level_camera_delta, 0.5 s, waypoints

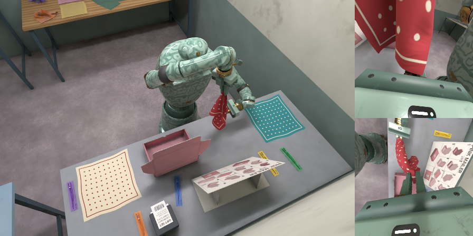R 239 786 672, 19 98 -10, 70 -20 -69, 11. L 270 1094 747, -92 24 -31, -31 2 95, 2. Base. Camera 2039, 1 84 55, 100 -1 0

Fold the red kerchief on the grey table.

R492511495501508502495 L557463515503499476499 B500500500
